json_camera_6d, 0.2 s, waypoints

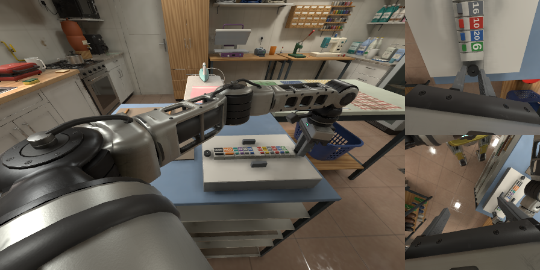R 206 -38 24, 0 78 63, -67 -47 58, 110. L 355 52 490, 0 77 63, 26 -61 75, 28. Base. Head 48 39. Camera 428, 0 -78 -63
{"right": {"position": [0.206, -0.038, 0.024], "rotation": [-0.744, 0.420, -0.519, -0.668, -0.469, 0.577], "gripper": 0.110}, "left": {"position": [0.355, 0.052, 0.490], "rotation": [-0.966, -0.163, 0.202, 0.259, -0.611, 0.748], "gripper": 0.028}, "base": [0.000, 0.000, 0.000], "head": [0.839, 0.681]}

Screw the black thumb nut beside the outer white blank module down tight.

{"right": {"position": [0.206, -0.038, 0.024], "rotation": [-0.744, 0.421, -0.519, -0.668, -0.469, 0.577], "gripper": 0.110}, "left": {"position": [0.355, 0.052, 0.492], "rotation": [-0.970, 0.152, -0.187, -0.241, -0.614, 0.751], "gripper": 0.028}, "base": [0.000, 0.000, 0.001], "head": [0.839, 0.680]}
